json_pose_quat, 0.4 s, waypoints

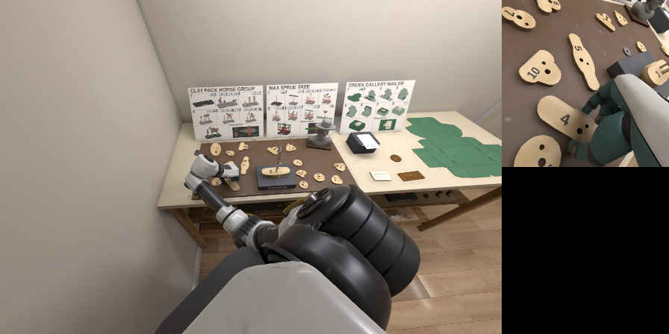R 454 -325 27, 0 -1 -100, -14 -99 1, 25, tips 15 18 124, 15 73 126, 6 44 74, -10 40 66, -21 39 59. Base. Head -45 50. Camera 46 -58 694, 45 -45 -77, -71 -71 0
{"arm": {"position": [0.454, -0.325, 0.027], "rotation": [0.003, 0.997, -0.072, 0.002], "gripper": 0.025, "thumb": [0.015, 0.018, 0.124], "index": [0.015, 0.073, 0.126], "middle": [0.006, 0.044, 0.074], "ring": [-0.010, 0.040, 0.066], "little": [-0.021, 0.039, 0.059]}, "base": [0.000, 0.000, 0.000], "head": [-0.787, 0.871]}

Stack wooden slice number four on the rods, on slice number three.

{"arm": {"position": [0.454, -0.325, 0.036], "rotation": [0.002, 0.998, -0.066, -0.004], "gripper": 0.009, "thumb": [0.016, 0.031, 0.123], "index": [0.017, 0.060, 0.123], "middle": [0.006, 0.044, 0.069], "ring": [-0.010, 0.040, 0.061], "little": [-0.020, 0.039, 0.056]}, "base": [0.000, 0.000, 0.001], "head": [-0.786, 0.872]}
